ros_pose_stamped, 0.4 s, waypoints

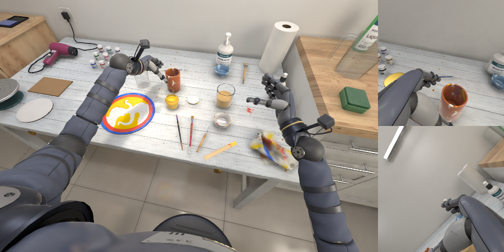R 558 -119 232, 43 90 7, 89 -43 12, 96, tips 15 -12 123, 21 106 124, 4 106 125, -13 107 122, -28 104 102. L 710 262 127, 34 -59 -73, -88 -47 -2, 96, tips 15 12 123, 21 -105 124, 4 -106 125, -13 -107 121, -27 -102 103. Camera 122 15 578, 57 12 -81, 21 -98 0
right_pose: {position: {x: 0.5577, y: -0.1191, z: 0.2321}, orientation: {x: -0.552, y: -0.400, z: -0.642, w: 0.352}}
right_gripper: {position: 0.0960}
right_thumb: {thumb_x: 0.0149, thumb_y: -0.0120, thumb_z: 0.1231}
right_index: {index_x: 0.0211, index_y: 0.1056, index_z: 0.1242}
right_middle: {middle_x: 0.0039, middle_y: 0.1063, middle_z: 0.1253}
right_ring: {ring_x: -0.0126, ring_y: 0.1067, ring_z: 0.1216}
right_little: {little_x: -0.0281, little_y: 0.1043, little_z: 0.1022}
left_pose: {position: {x: 0.7102, y: 0.2616, z: 0.1272}, orientation: {x: 0.796, y: -0.482, z: 0.320, w: 0.179}}
left_gripper: {position: 0.0960}
left_thumb: {thumb_x: 0.0148, thumb_y: 0.0117, thumb_z: 0.1231}
left_index: {index_x: 0.0210, index_y: -0.1055, index_z: 0.1241}
left_middle: {middle_x: 0.0037, middle_y: -0.1061, middle_z: 0.1252}
left_ring: {ring_x: -0.0128, ring_y: -0.1072, ring_z: 0.1213}
left_little: {little_x: -0.0273, little_y: -0.1024, little_z: 0.1033}

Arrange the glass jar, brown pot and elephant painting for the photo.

right_pose: {position: {x: 0.5576, y: -0.1192, z: 0.2322}, orientation: {x: -0.552, y: -0.400, z: -0.642, w: 0.352}}
left_pose: {position: {x: 0.5885, y: 0.2687, z: 0.0710}, orientation: {x: 0.690, y: -0.651, z: 0.266, w: 0.169}}
left_gripper: {position: 0.0954}
left_thumb: {thumb_x: 0.0149, thumb_y: 0.0120, thumb_z: 0.1234}
left_index: {index_x: 0.0209, index_y: -0.1061, index_z: 0.1247}
left_middle: {middle_x: 0.0037, middle_y: -0.1063, middle_z: 0.1252}
left_ring: {ring_x: -0.0129, ring_y: -0.1073, ring_z: 0.1212}
left_little: {little_x: -0.0278, little_y: -0.1047, little_z: 0.1018}
